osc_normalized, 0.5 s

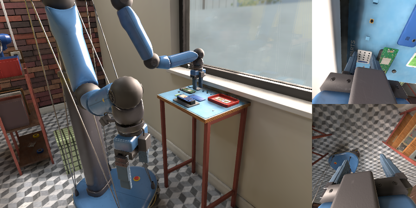R 453 -449 111, 0 0 -100, 0 -100 0, 94. L 420 526 21, 0 0 -100, -60 -80 0, 40. Base. Camera 694 -839 495, -37 84 -39, 93 38 -6

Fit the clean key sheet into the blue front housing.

[0.000, 0.000, 0.000, 0.000, 0.000, 0.000, -1.00, 0.002, -0.254, 0.289, 0.000, 0.000, 0.000, 0.25, 0.000, 0.000, 0.000]
